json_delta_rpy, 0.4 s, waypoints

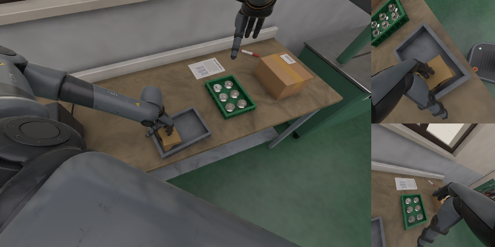R 583 64 1265, 0 0 -100, 100 0 0, 96, tips 17 -13 122, 29 106 123, 6 107 125, -18 107 121. L 365 275 900, -41 32 -85, -68 52 53, 90, tips 17 6 124, 28 -100 124, 6 -100 125, -17 -100 121. Camera 112 28 1545, 47 21 -86, 41 -91 0

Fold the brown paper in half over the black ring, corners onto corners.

{"right": {"position": {"x": 0.1, "y": 0.0, "z": 0.0}, "index": {"index_x": 0.0, "index_y": -0.1, "index_z": 0.0}, "middle": {"middle_x": 0.0, "middle_y": -0.1, "middle_z": 0.0}, "ring": {"ring_x": 0.0, "ring_y": -0.1, "ring_z": 0.0}}, "left": {"position": {"x": -4.0, "y": 3.1, "z": -8.5}, "thumb": {"thumb_x": 0.1, "thumb_y": 0.1, "thumb_z": 0.2}, "index": {"index_x": 0.2, "index_y": -0.2, "index_z": 0.1}, "middle": {"middle_x": 0.0, "middle_y": 0.6, "middle_z": -0.1}, "ring": {"ring_x": 0.3, "ring_y": -0.2, "ring_z": 0.0}}}
